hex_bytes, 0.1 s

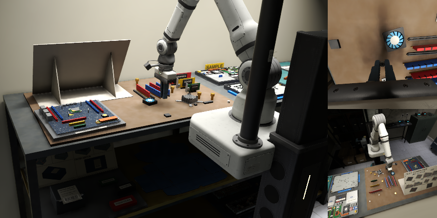R 31 527 1397, 0 100 1, -52 -1 85, 11. Base. Camera 1430, 2 39 92, 100 -6 0

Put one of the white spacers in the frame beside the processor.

91E7FA7E4800800800ECE800800800
